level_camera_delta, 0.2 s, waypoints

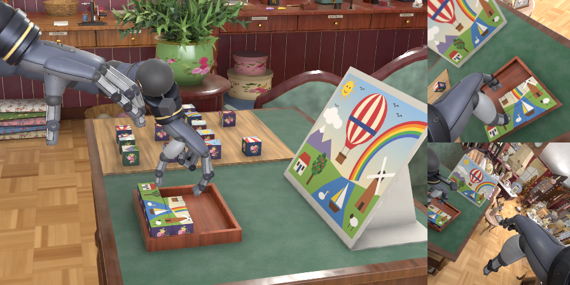R -159 265 773, 20 98 5, 95 -21 24, 96, tips 15 -12 123, 21 106 124, 4 106 125, -13 107 122, -28 104 102. L -61 497 1095, -28 96 -8, -94 -29 -19, 64, tips 15 -6 124, 24 -84 125, 7 -85 125, -10 -41 60, -22 -40 54. Camera 578, 1 35 94, 100 -2 0

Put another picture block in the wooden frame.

R500500500t500500500 L496491509500510499497t499497500i500500500m500499500r500501503l500500503
